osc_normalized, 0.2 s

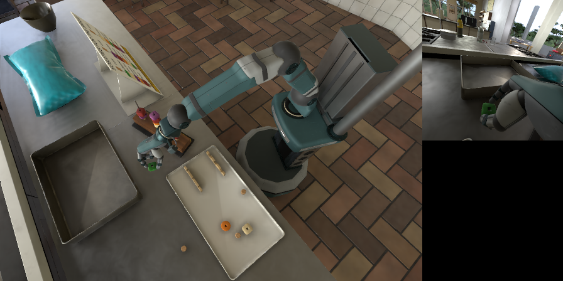R 743 179 93, 14 42 -90, 95 -31 0, 16, tips 16 25 124, 15 68 125, 6 43 65. Camera 583 477 810, -9 -43 -90, -97 23 -1

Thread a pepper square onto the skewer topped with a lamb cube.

[0.015, -0.238, 0.142, 0.002, -0.002, -0.099, 0.98, 0.000, 0.000, 0.000, 0.000, 0.000, 0.000, 0.000, 0.007, -0.009]
